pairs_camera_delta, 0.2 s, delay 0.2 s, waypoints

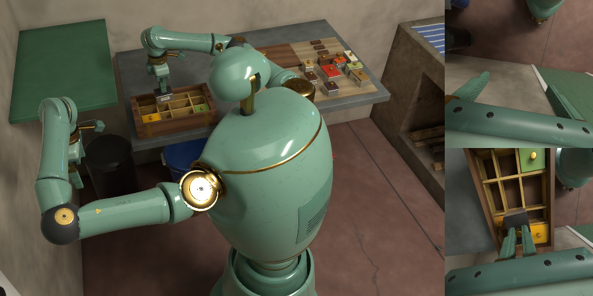R -222 -224 1572, 3 70 72, 34 67 -66, 12. L -404 58 1198, 2 70 72, 18 70 -69, 110. Base. Camera 1124, -2 -69 -72

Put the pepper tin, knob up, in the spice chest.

R: position x=-64 y=+20 z=+3 rotation rx=+0.5 ry=+2.5 rz=+3.4 grip=-12 | L: position x=+0 y=+0 z=+0 rotation rx=+0.1 ry=+0.0 rz=-0.1 | base forward=+0 left=+0 turn_left=+0.0
